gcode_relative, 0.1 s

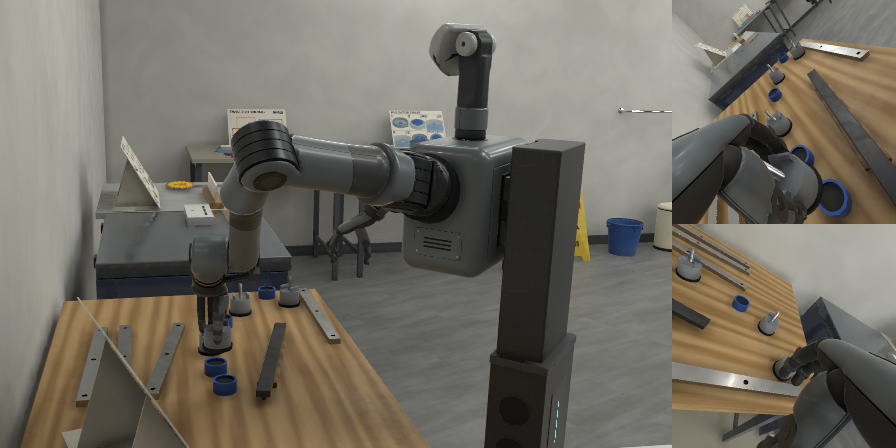R 500 -327 165, 0 0 -100, 95 30 -1, 75, tips 17 1 123, 28 93 125, 6 93 124, -17 93 121. L 486 252 136, 0 1 -100, -65 76 1, 48, tips 17 -15 124, 26 -79 125, 6 -79 125, -15 -72 121. Base. Camera -494 1422 712, 50 -84 -22, -86 -52 3

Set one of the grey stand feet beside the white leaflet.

T2 G91 G1 X0.9 Y10.6 Z-5.9 A-0.2 B-0.1 C4.9 S32.4
